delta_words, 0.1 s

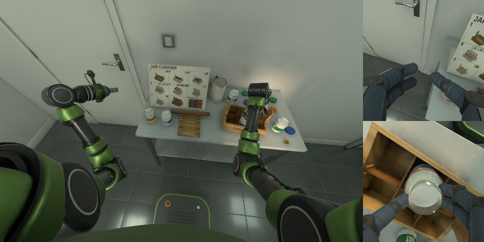R 418 651 489, -1 100 -1, -91 -1 -41, 41, tips 0 -28 144, 12 30 147, -12 30 146. L -361 458 495, -12 64 76, 99 0 16, 18, tips 0 18 145, 12 -17 147, -12 -17 147. Base. Head 6 55. Camera 788, 0 83 57, 100 0 0

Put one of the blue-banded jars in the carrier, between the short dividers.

R down 14 near 1 tipaway 0 close 14t500517495i500485496m500485496 L right 0 tipaway 0t500500500m500500500 B500500500
